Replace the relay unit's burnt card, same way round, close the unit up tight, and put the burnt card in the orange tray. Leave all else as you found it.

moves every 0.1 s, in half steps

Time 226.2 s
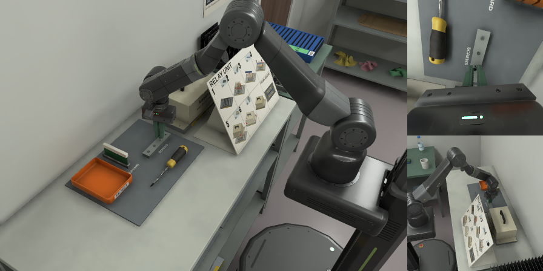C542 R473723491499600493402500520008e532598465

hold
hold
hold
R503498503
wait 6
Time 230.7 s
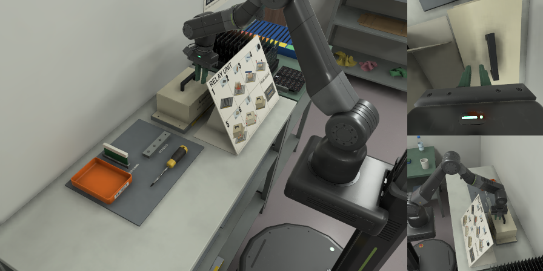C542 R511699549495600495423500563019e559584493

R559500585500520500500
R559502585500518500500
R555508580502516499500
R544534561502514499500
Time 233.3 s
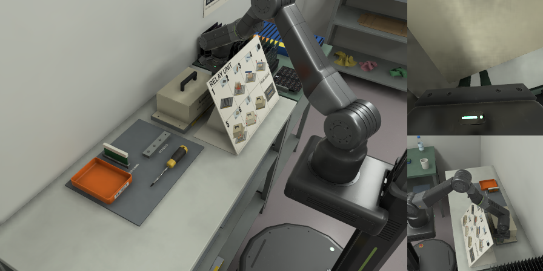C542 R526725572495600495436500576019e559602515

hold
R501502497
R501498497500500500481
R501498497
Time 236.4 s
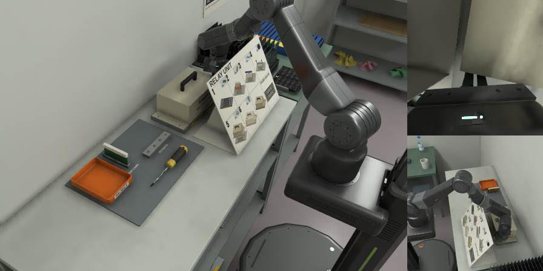C542 R526723572499600493402500521008e558603515

R499458498
R499430498
R499406498
R496400489
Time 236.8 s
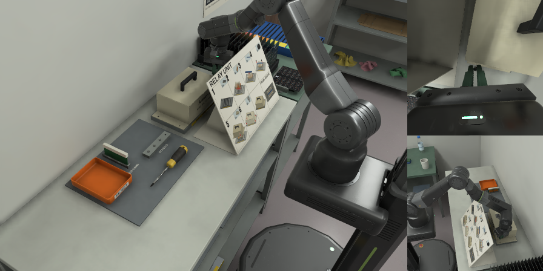C542 R526710573498600493402500521008e562596511

R485408471
R468434448
R452466426
R442490413
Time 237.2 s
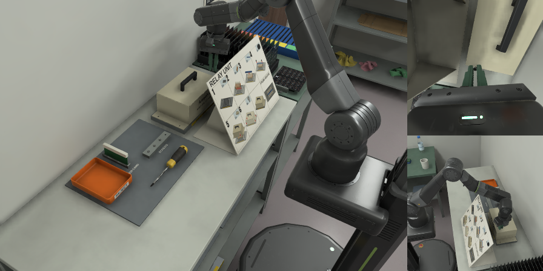C542 R520696563499600493402500521008e562587501

R440498407
R442498406
R443498408
R441500409
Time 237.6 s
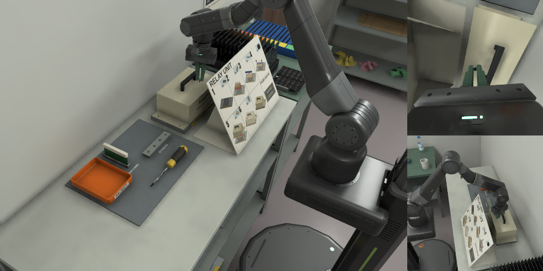C542 R507696543499600493402500521008e557584490

R441500409
R441498409
R443500408
R444512412
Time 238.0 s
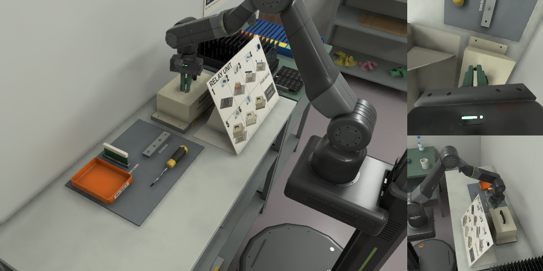C542 R494696524499600493402500521008e552583479

R448532417
R453554426
R459572436
R465580447
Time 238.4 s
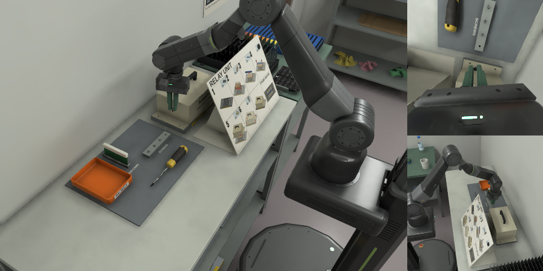C542 R483707507499600493402500521008e543588473

R469578452
R477566461
R490548478
R497528491
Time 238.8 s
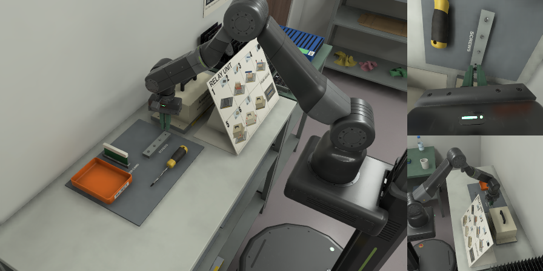C542 R478721499499600493402500521008e534597470

hold
hold
R503498501
hold
hold
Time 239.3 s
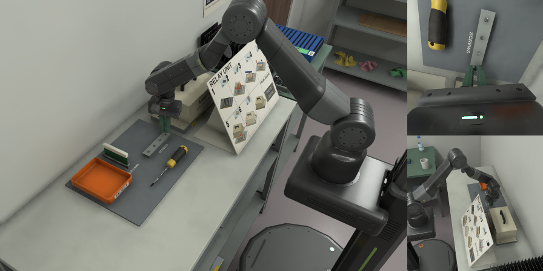C542 R478723499498600493402500521008e534598470

hold
R503500501
hold
R503498501
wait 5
R503506501
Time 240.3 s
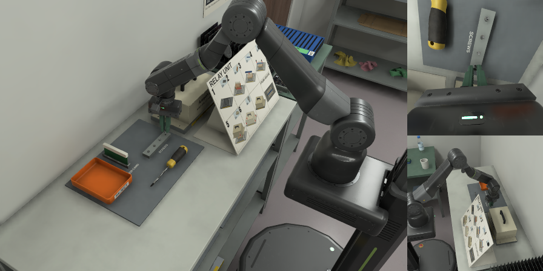C542 R478723499498600493402500521008e534598470

R503514501
R501514502
R501508502
R502504499
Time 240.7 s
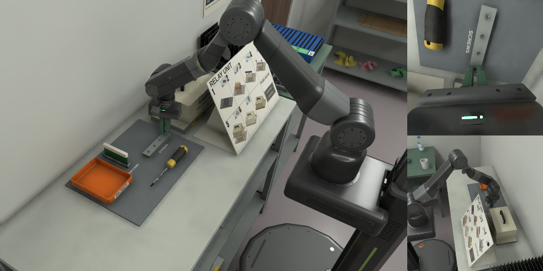C542 R478726500499600493402500521008e532599471

R502502499
R502502499
hold
hold
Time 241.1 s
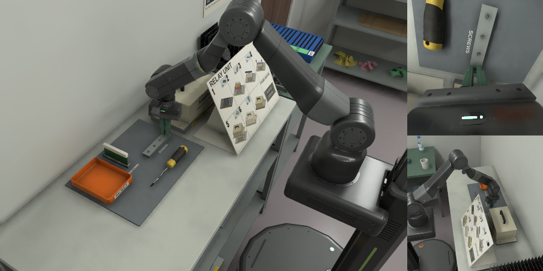C542 R478727500498600493402500521008e532600471

hold
R502502499
R502508499500500500511
hold
hold
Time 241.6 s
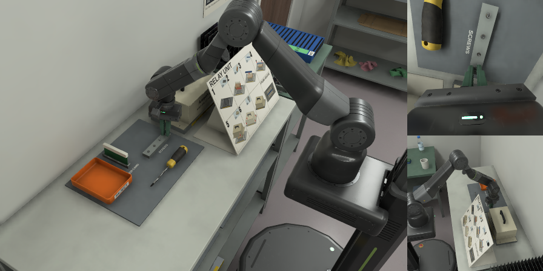C542 R478728500499600493402500521008e532601471

hold
hold
hold
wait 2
R503478501
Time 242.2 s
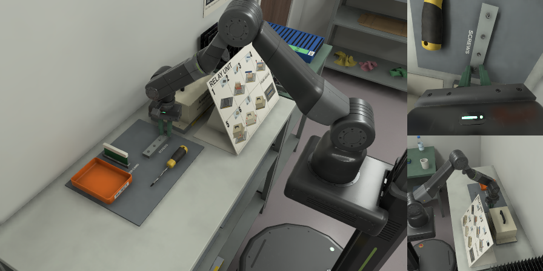C542 R478728500499600493402500521019e532601471

R505452507502502499504
R509428520502506499500
R515416535502510499508
R519412546502512499500
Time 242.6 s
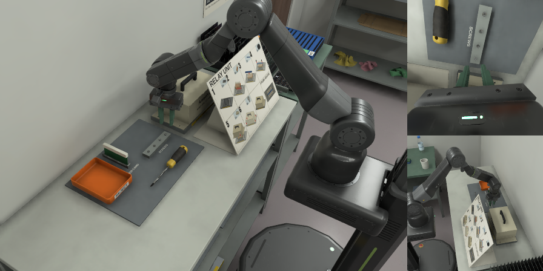C542 R479714504499600494403500525027e538593471

R523414551504514499503
R526420559504514499500
R529428566502514499504
R532438576501514497500
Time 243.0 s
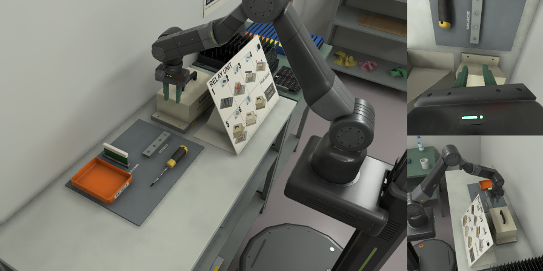C542 R484697516499600496406500535034e547585475

R534448581503514497504
R536464587504516499500
R539476588504516499503
R538486586504514499500
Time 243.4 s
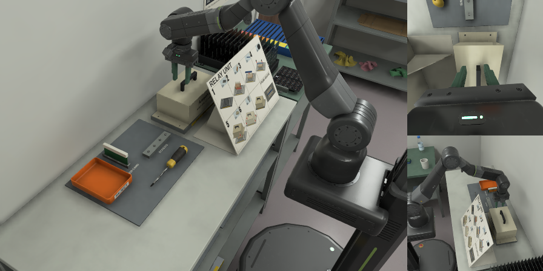C542 R492689535500600498411501545041e552584483

R533492579504512499500
R526496559502508499500
R518498536502504499500
R508498516
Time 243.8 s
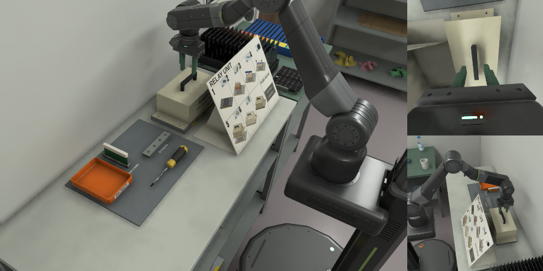C542 R497688548500600499414501551041e554586489

hold
R502498499501502502500
hold
R501498497500500500500
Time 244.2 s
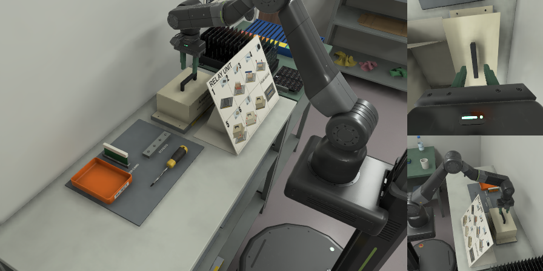C542 R498688549500600500414500552041e554586490

R501498497
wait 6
R501498497
hold
hold
hold
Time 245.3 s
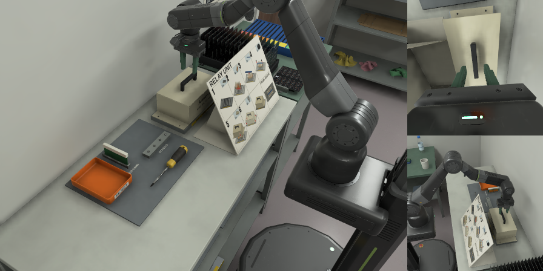C542 R498688549500600500414500551041e554586490

R501518497
R501540497
R499556498
R501560497
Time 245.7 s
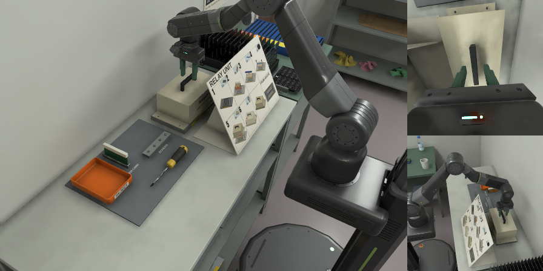C542 R497697549500600500414500551041e552589491

R501550497
R502532499
R502514499
hold
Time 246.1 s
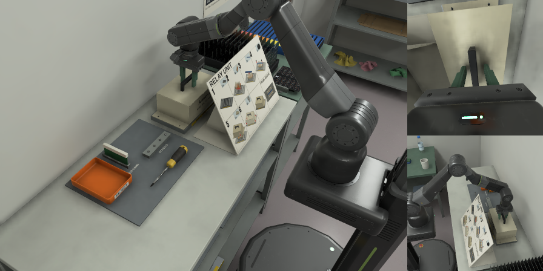C542 R497703549500600500414500551041e549592493

hold
R502498499500498500460
hold
hold
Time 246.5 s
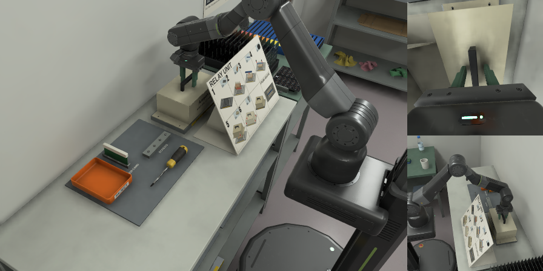C542 R498703549500600500414500551035e549592493

hold
hold
hold
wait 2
R501480497
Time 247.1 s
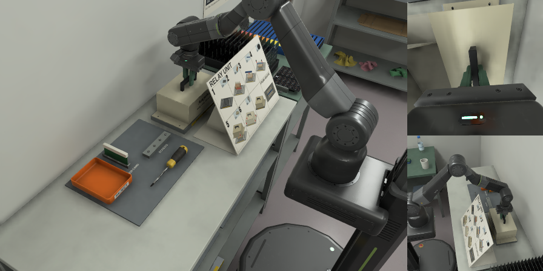C542 R498703549500600500414500551014e549592493

R501460497
R499430498
R500410500
R502406499
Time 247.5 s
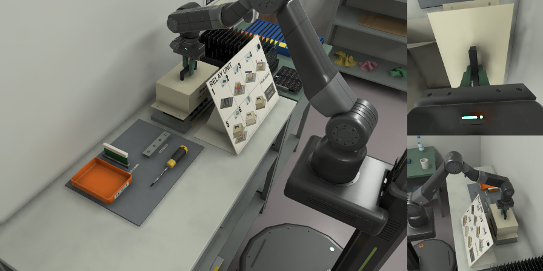C542 R497689549500600500414500551014e553587490

R500418496
R494442483
R484468463
R472486436
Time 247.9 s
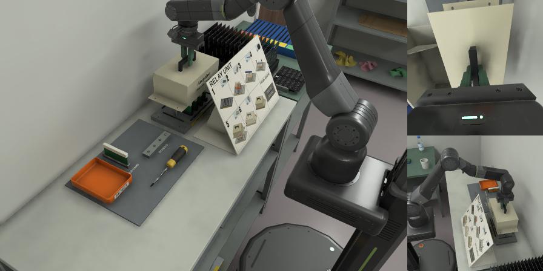C542 R495679543500600500414500551014e556582486

R461494412
R455496401
R455496400
R457496401
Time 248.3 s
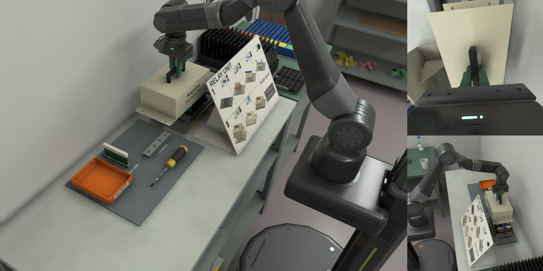C542 R485679523500600500414500551014e553580476

R457496401
R457496401
R455496401
R456496403
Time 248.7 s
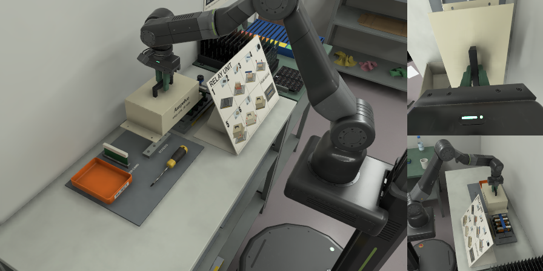C542 R475679501500600500414500551014e550579465

R456496403500498500500
R458500403
R460504402
R467510404
